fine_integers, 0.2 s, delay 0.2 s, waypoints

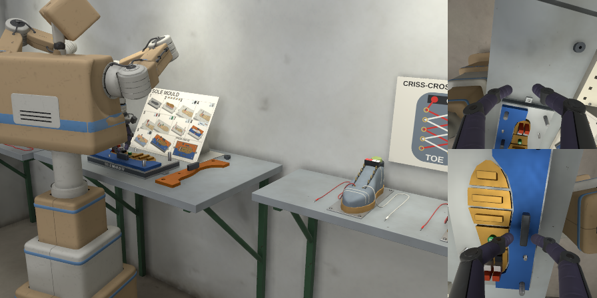R 256 -58 88, 2 -1 -100, -97 23 -2, 26, tips 0 -22 146, 0 21 147. L 348 241 160, 0 0 -100, 100 -2 0, 30, tips 0 23 146, 0 -23 147. Base. Camera -1235 -1091 593, 89 36 -28, 37 -93 0
25590,-5757,8766,-19403,24590,-321,2595,0,-2167,14563,0,2087,14657,34839,24092,16028,-22396,-22028,-55,2991,0,2339,14589,0,-2313,14657,0,0,0

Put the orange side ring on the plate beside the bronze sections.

26525,-10769,11766,-22661,21652,-227,2639,0,-2214,14566,0,2075,14662,34843,24063,16066,-22348,-21989,-184,2965,0,2390,14592,0,-2351,14659,-3,-1,3
